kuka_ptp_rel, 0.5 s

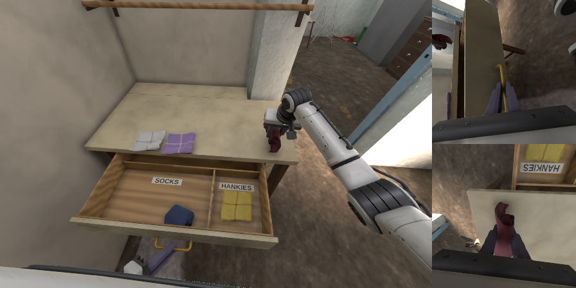R joints 52 13 -37 65 25 -84 31, 667 -191 850, 38 -4 -93, 10 99 0, 32. L joints -23 52 -59 102 -92 -33 48, 237 177 658, 72 -42 -55, -61 -1 -79, 11. Torso joints 389. Base. Head 6 49. Camera 149 7 1355, 66 7 -75, 10 -100 0

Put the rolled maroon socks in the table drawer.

R: PTP_REL {A1 -0.82, A2 0.63, A3 0.19, A4 4.15, A5 -0.07, A6 -2.83, A7 1.35}
R: GRIP(31.1)
L: GRIP(0.0)
